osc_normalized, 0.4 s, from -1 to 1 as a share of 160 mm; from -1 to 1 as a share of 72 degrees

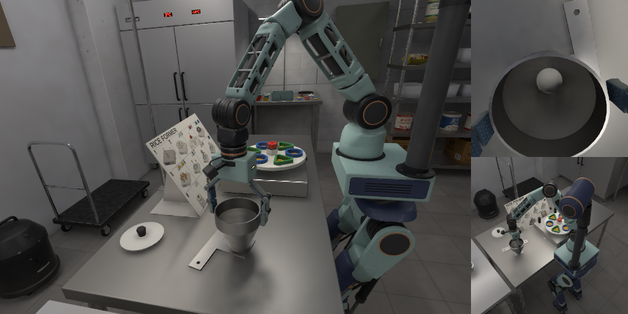R 389 304 102, 0 0 -100, 97 -24 0, 136. Base. Camera 257 839 502, 22 -90 -38, -98 -21 -6

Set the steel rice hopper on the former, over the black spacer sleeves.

[0.002, -0.001, -0.024, 0.000, 0.000, 0.000, -0.97, 0.000, 0.000, 0.000]
